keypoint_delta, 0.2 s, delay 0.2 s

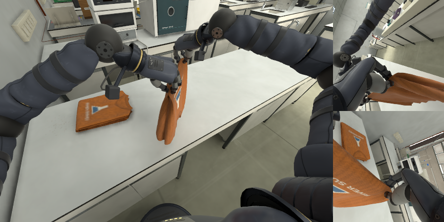R 69 267 538, 7 90 44, -88 -15 44, 0, tips 12 39 123, 26 52 124, 10 56 129, -13 47 122, -27 49 109. L 11 267 336, 21 89 40, -98 17 12, 1, tips 15 -38 125, 20 -55 126, 6 -53 127, -13 -47 122, -28 -49 109. Base. Head -15 48. Camera 674, 0 74 67, 100 0 0

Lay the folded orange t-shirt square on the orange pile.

R502500500495499501503500497t508533483i494486493m495481490r500500500l500500500 L501500500505499499496501500t504463480i499522489m499514492r500500500l500500500 B500500573 E501500
